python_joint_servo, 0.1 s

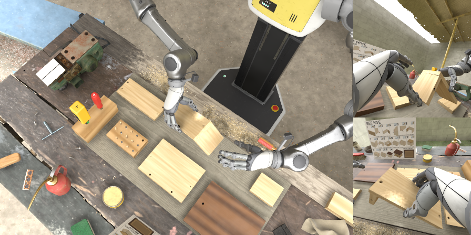R joints 53 52 -76 120 32 -52 115, 592 -52 964, -11 60 -80, 97 -12 -22, 79, tips 11 3 134, 25 102 136, 6 94 135, -11 103 132. L joints 12 39 -31 91 -27 28 116, 596 142 992, 11 -94 -33, -84 9 -54, 104, tips 9 10 133, 25 -111 135, 6 -112 135, -12 -113 132. Torso joints 810. Base. Camera 999 182 2055, -33 -23 -92, -61 79 2
right.servo_j([0.923, 0.914, -1.321, 2.091, 0.555, -0.904, 2.002])
right.gripper.move(0.079)
right.move_thumb(0.011, 0.003, 0.134)
right.move_index(0.025, 0.102, 0.136)
right.move_middle(0.006, 0.094, 0.135)
right.move_ring(-0.011, 0.103, 0.132)
left.servo_j([0.203, 0.679, -0.542, 1.585, -0.466, 0.496, 2.031])
left.gripper.move(0.104)
left.move_thumb(0.009, 0.010, 0.133)
left.move_index(0.025, -0.111, 0.135)
left.move_middle(0.006, -0.112, 0.135)
left.move_ring(-0.012, -0.113, 0.132)
torso.move(0.810)
base.move(0.000, 0.000, 0.000)

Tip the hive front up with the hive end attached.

right.servo_j([0.905, 0.896, -1.367, 2.070, 0.405, -0.914, 1.946])
right.gripper.move(0.064)
right.move_thumb(0.012, 0.053, 0.125)
right.move_index(0.023, 0.072, 0.134)
right.move_middle(0.006, 0.078, 0.133)
right.move_ring(-0.011, 0.097, 0.132)
left.servo_j([0.225, 0.740, -0.631, 1.625, -0.475, 0.362, 2.167])
left.gripper.move(0.103)
left.move_thumb(0.008, 0.010, 0.133)
left.move_middle(0.006, -0.113, 0.135)
